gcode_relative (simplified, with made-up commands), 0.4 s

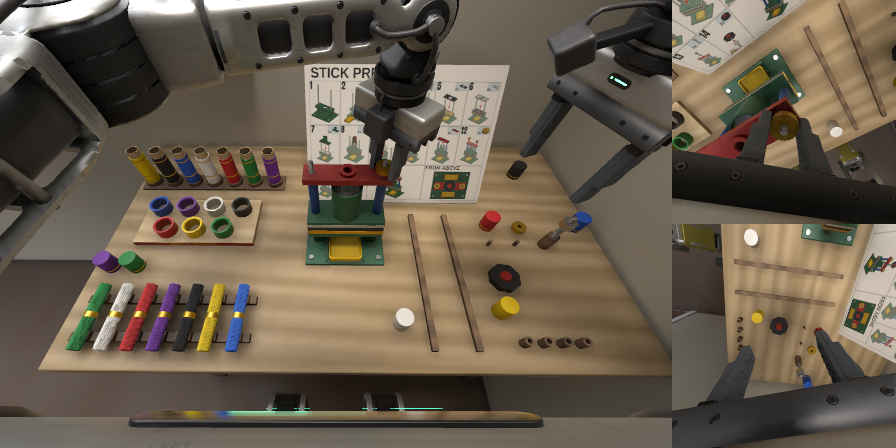R 350 -260 310, 0 0 -100, 94 34 0, 70. L 440 -79 228, 0 0 -100, -72 -69 0, 29. Base. Head 0 55. Camera 112 0 536, 57 0 -82, 0 -100 0

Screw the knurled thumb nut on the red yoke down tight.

T2 G91 G1 X0.2 Y0.3 Z-0.1 A0.0 B0.0 C23.2 S43.9
